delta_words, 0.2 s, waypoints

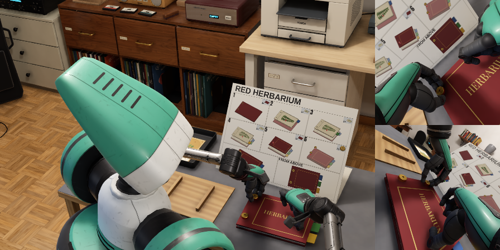R 231 1102 1120, -12 94 32, -34 -34 88, 34, tips 16 12 108, 16 78 108, 6 44 75, -10 40 66, -22 39 60. L 137 1096 1207, 0 100 0, -62 0 -78, 19, tips 15 -29 124, 24 -64 126, 6 -63 125, -10 -40 67, -21 -39 60. Base. Camera 1131, -4 56 83, 100 7 0

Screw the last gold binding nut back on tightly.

R down 8 near 2 tipaway 0 open 4t501495498i500499499m500500500r500500500l500500500 L left 1 down 1 cw 47 close 19t501480494i498512496m500509496r500500495l501499496 B500500500
